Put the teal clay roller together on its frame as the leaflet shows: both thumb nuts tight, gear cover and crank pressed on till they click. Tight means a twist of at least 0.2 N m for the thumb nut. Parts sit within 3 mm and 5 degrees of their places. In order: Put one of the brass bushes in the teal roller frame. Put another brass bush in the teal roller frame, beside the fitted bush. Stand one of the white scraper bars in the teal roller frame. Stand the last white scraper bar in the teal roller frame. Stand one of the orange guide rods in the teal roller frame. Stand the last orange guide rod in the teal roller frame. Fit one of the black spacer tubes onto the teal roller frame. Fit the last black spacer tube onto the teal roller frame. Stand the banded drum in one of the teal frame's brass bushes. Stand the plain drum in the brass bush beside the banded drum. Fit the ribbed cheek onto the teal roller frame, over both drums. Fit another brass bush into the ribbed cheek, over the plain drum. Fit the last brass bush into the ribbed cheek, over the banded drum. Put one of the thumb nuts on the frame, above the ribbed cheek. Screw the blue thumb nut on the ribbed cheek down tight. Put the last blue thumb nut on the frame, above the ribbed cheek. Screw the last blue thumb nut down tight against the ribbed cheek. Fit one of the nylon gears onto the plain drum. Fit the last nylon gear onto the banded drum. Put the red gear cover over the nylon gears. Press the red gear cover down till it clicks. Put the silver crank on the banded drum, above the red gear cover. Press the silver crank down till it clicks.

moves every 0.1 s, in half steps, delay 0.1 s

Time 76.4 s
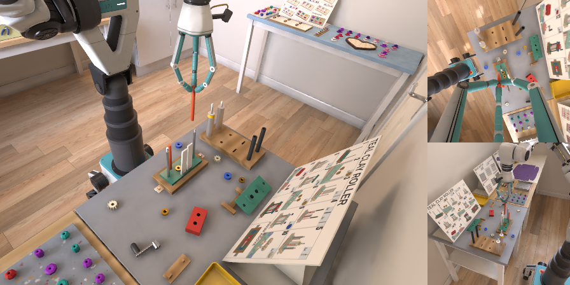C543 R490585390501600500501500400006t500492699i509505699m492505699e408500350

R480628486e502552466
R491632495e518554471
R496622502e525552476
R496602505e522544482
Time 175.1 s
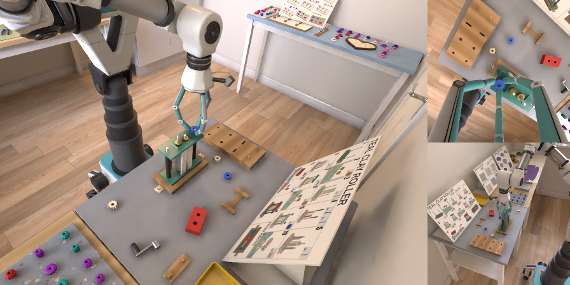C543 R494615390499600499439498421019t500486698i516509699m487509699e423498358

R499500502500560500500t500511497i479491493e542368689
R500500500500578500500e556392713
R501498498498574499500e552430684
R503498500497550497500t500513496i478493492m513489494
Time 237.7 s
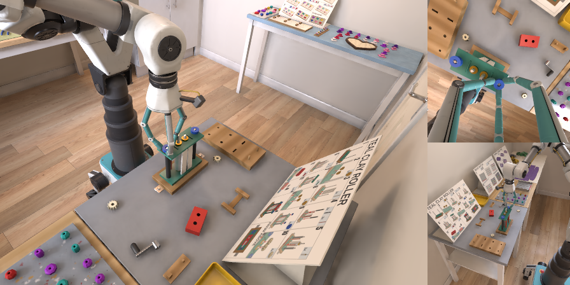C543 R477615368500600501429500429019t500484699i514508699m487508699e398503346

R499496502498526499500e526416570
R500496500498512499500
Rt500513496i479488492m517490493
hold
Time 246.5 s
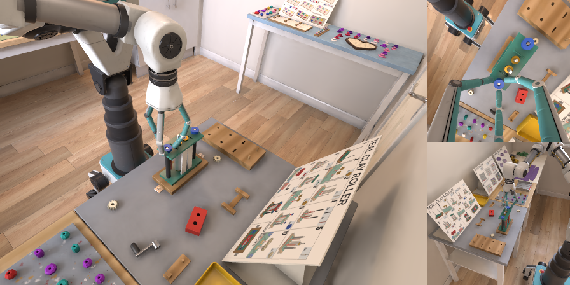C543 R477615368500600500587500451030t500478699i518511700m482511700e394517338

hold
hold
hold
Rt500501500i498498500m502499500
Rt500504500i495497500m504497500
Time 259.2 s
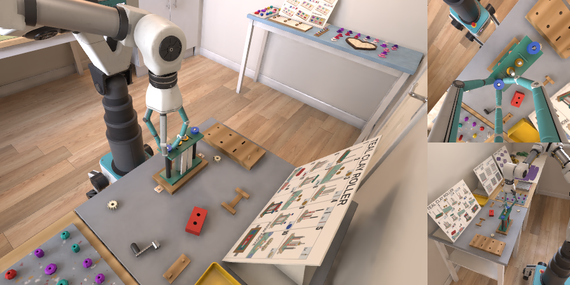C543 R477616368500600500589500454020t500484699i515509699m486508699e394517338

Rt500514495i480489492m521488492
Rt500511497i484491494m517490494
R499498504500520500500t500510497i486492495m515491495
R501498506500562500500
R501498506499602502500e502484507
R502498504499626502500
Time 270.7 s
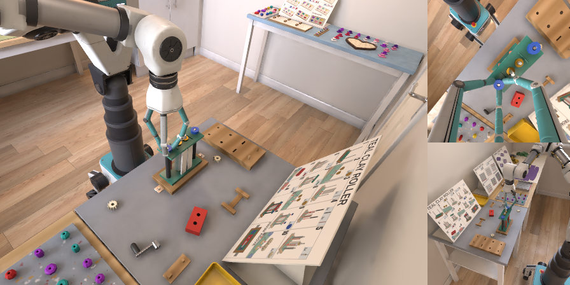C543 R477616368500600500588500453019t500485699i514508699m487509699e395517338

R500496503500606500500e499484507
R500496503500628500500
R500498503500634500500e503474513
R500498503500636500500
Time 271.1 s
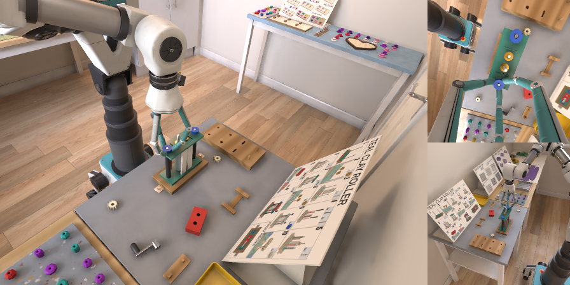C543 R477616368500600500537501407019t500484699i514508699m487509699e395513339

R500496503499636502500
R500498503499636502500e503472515
R500496503500622500500
R500496503498596499500
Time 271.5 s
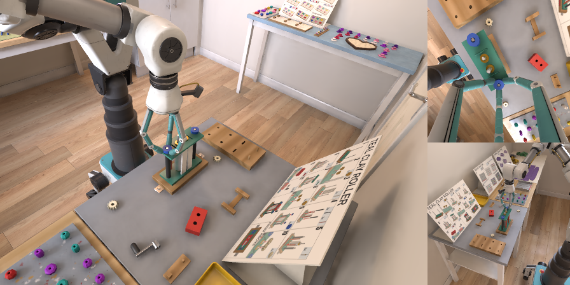C543 R477616368499600500468500405019t500484699i513508699m486509699e396508342

R500496503498572499500m518486491
R499498504500558500500e501482511
R499498507500552500500e519438544
R499498504500544500500e537396581
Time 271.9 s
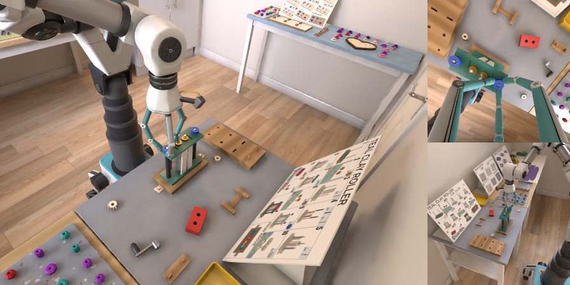C543 R477616368500600501430500429019t500484699i514508699m486509699e397503345

R500496503499530502500e536410576
hold
hold
hold
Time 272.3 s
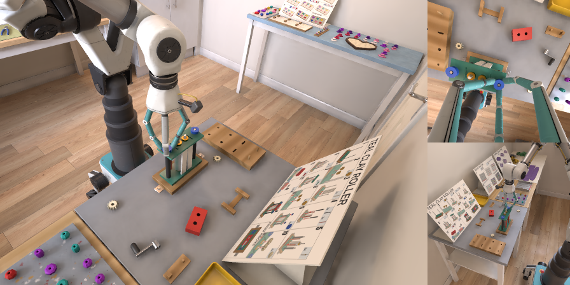C543 R477616368499600500419500441019t500485699i514508699m487509699e402492355

Ri481487492m517485492
Rt500513495i484489493m515487493
Rt500506499i493495498m506495498
Rt500499500i500501500m500501500
Ri501501500m499501500
Rt500499500i501501500m499501500
Rt500498500i502501500m499501500
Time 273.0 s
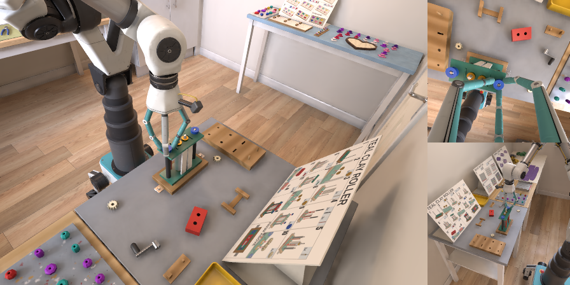C543 R477616368499600500419500441025t500481699i516510699m484510699e402492355

Rt500497500m498501500
hold
Ri501500500
Rt500499500i502500500m499500500
Rm499500500
R500494503498488499500t500499500i501501500
R500488503500470500500m499500500
R499488504500440500500
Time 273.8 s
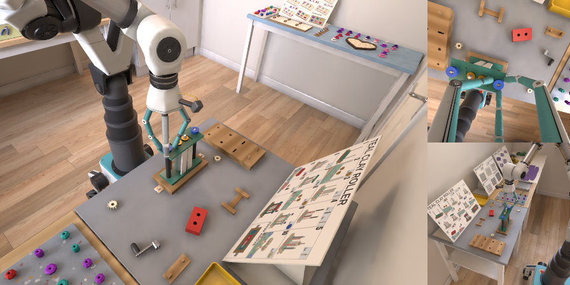C543 R477615368500600500423500436030t500478699i519511699m482511699e402492355

R499490504500412500500e469562444
R499492504500394500500e459602418
R499492502500388500500e462604423
R500494497500386500500e473578447
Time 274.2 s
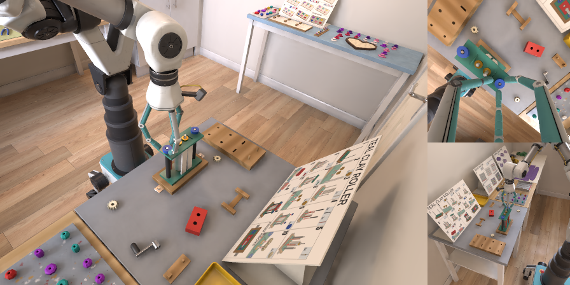C543 R477614369499600500470500405031t500478699i519511699m481511699e396505344

R500494500500384500500
R502498504500382500500e491534480
R502500504500382500500
R500504503500382500500
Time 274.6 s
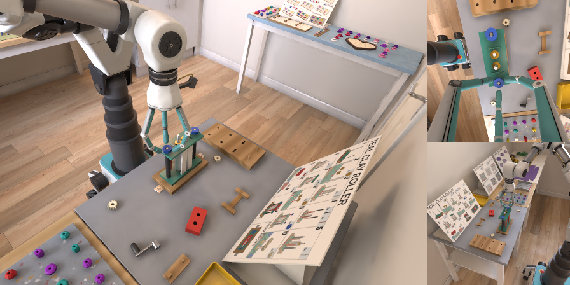C543 R477614368500600500538500408031t500478699i519511699m481511699e395512340

R500504503500384500500e493526487
R499506504500402500500
R499508504500426500500
R499506504500456500500
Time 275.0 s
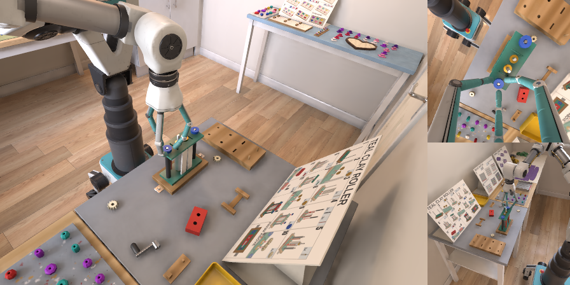C543 R477616368500600500586500449031t500478699i519511699m481511699e395516338

R499504502500478500500
R500500503
hold
hold
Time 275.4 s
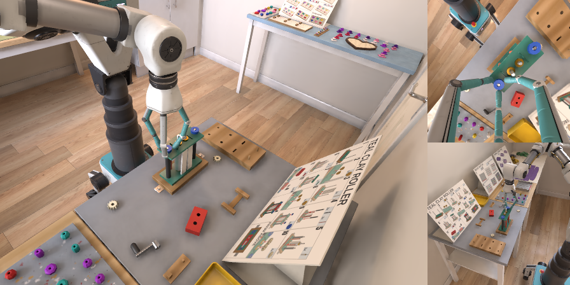C543 R477616368500600500589500454031t500478699i519511699m481511699e395517338

Rt500504500i497498500m504498500
Ri496497500
Rt500504500m504498500
Rt500499500i496498500m504497500
Ri496498500m504497500
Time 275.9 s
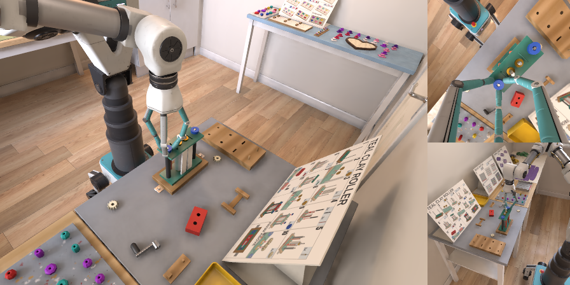C543 R477616368500600500589500454022t500481699i515508700m485508700e395517338

Rt500505499i494497498m506497498
Rt500512496i487492494m513493494
Rt500518494i479488491m521488491
R499498502500516500500
R500496503500554500500t500515495e497490503
R500496503500590500500
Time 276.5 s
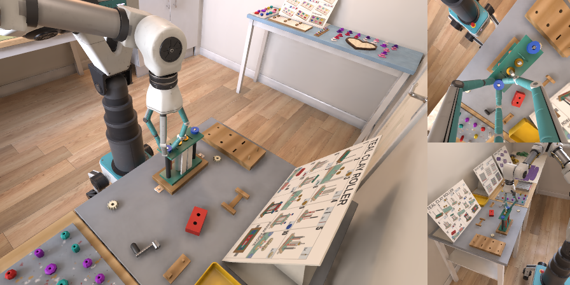C543 R477616368500600500583500445019t500484698i515507699m487509699e395516338

R500496503500612500500t500510497i483494494m514490494
R500496503500620500500i484496495m512490495e500480510
R500496503500624500500i483496494
R500496503499624502500
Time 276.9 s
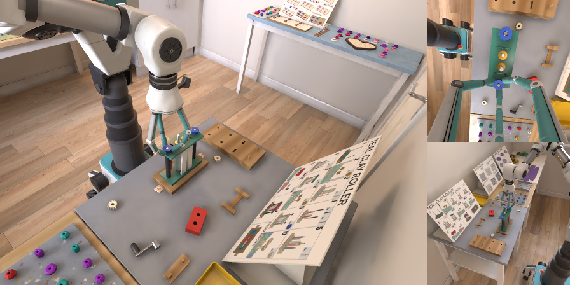C543 R477616368500600500520501402020t500483699i514507699m487509699e395513340

R500498503500624500500e503476513
R499498502500624500500
R497496503498624499500
R497498503499608502500e504478514
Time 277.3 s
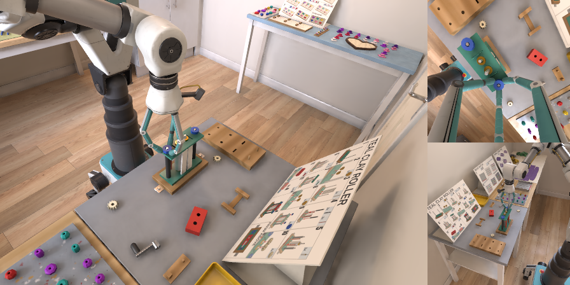C543 R477616368500600501457500410019t500483699i514507699m487509699e396508342

R500496503500570500500i483496494m513489494
R500496503500534500500
Rt500511497i480497494m514487494
Rt500513496i478496492m516485492
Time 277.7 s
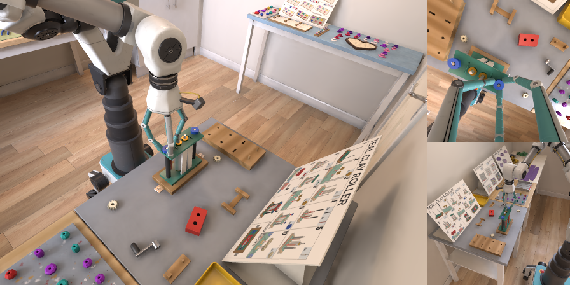C543 R477616368500600501432500427019t500484698i514507699m487509699e397506344

Rt500514495i476495491m518484491
hold
Ri476496491
R497496503
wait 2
Rt500508497i485497495m511490495
Rt500501499i497500499m502498499
Rt500499500i501501500m499500500
Rt500499500i501501500m499501500
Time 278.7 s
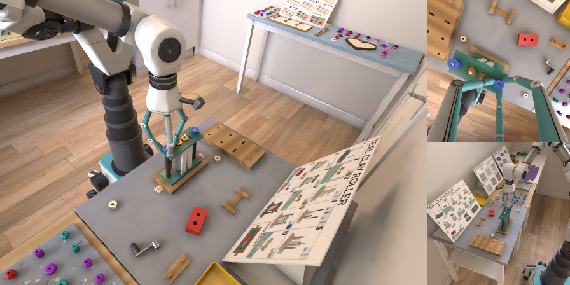C543 R477616368500600500432500427022t500482698i516507699m486510699e396506343

R499496504t500499500i501502500m498501500
Rt500498500i501502500m498501500
Rt500494500i505504500m494503500
Rt500494501m494502500
Rt500495501i503503500
